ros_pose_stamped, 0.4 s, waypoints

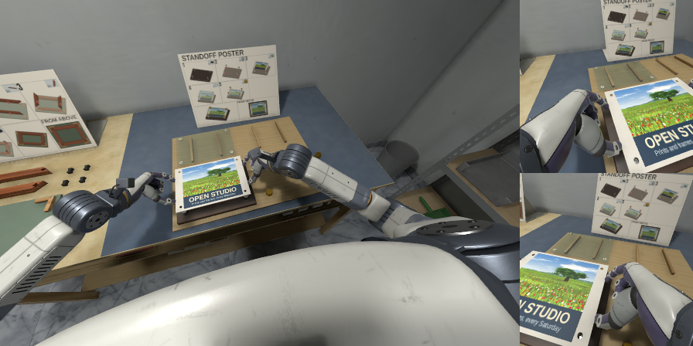R 463 -65 74, 1 53 -85, 100 -7 -3, 40, tips 10 7 124, 20 89 125, 6 35 72, -9 35 64, -20 36 58. L 459 196 73, 2 -55 -84, -100 -7 3, 42, tips 16 -5 124, 22 -88 126, 5 -36 72, -9 -34 63, -20 -35 59. Base. Head -15 56. Camera 118 -18 584, 54 -14 -83, -26 -97 0
right_pose: {position: {x: 0.4630, y: -0.0651, z: 0.0742}, orientation: {x: -0.707, y: -0.651, z: -0.192, w: 0.199}}
right_gripper: {position: 0.0395}
right_thumb: {thumb_x: 0.0103, thumb_y: 0.0075, thumb_z: 0.1242}
right_index: {index_x: 0.0196, index_y: 0.0885, index_z: 0.1253}
right_middle: {middle_x: 0.0060, middle_y: 0.0354, middle_z: 0.0722}
right_ring: {ring_x: -0.0089, ring_y: 0.0352, ring_z: 0.0635}
right_little: {little_x: -0.0195, little_y: 0.0355, little_z: 0.0583}
left_pose: {position: {x: 0.4585, y: 0.1959, z: 0.0728}, orientation: {x: 0.705, y: -0.649, z: 0.201, w: 0.204}}
left_gripper: {position: 0.0418}
left_thumb: {thumb_x: 0.0165, thumb_y: -0.0050, thumb_z: 0.1241}
left_index: {index_x: 0.0221, index_y: -0.0877, index_z: 0.1264}
left_middle: {middle_x: 0.0053, middle_y: -0.0358, middle_z: 0.0720}
left_ring: {ring_x: -0.0090, ring_y: -0.0344, ring_z: 0.0630}
left_little: {little_x: -0.0203, little_y: -0.0351, little_z: 0.0587}
base: {forward: 0.0000, left: 0.0000, turn_left: 0.000}
head: {pan: -0.262, tilt: 0.979}

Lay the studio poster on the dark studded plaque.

right_pose: {position: {x: 0.4605, y: -0.0607, z: 0.0680}, orientation: {x: -0.704, y: -0.654, z: -0.192, w: 0.200}}
right_gripper: {position: 0.0369}
right_thumb: {thumb_x: 0.0140, thumb_y: 0.0083, thumb_z: 0.1245}
right_index: {index_x: 0.0221, index_y: 0.0856, index_z: 0.1256}
right_middle: {middle_x: 0.0060, middle_y: 0.0361, middle_z: 0.0714}
right_ring: {ring_x: -0.0091, ring_y: 0.0353, ring_z: 0.0633}
right_little: {little_x: -0.0188, little_y: 0.0360, little_z: 0.0580}
left_pose: {position: {x: 0.4563, y: 0.1918, z: 0.0652}, orientation: {x: 0.702, y: -0.650, z: 0.202, w: 0.209}}
left_gripper: {position: 0.0411}
left_thumb: {thumb_x: 0.0215, thumb_y: -0.0054, thumb_z: 0.1242}
left_index: {index_x: 0.0235, index_y: -0.0873, index_z: 0.1264}
left_middle: {middle_x: 0.0054, middle_y: -0.0356, middle_z: 0.0724}
left_ring: {ring_x: -0.0091, ring_y: -0.0339, ring_z: 0.0638}
left_little: {little_x: -0.0197, little_y: -0.0352, little_z: 0.0586}
base: {forward: 0.0000, left: 0.0001, turn_left: 0.000}
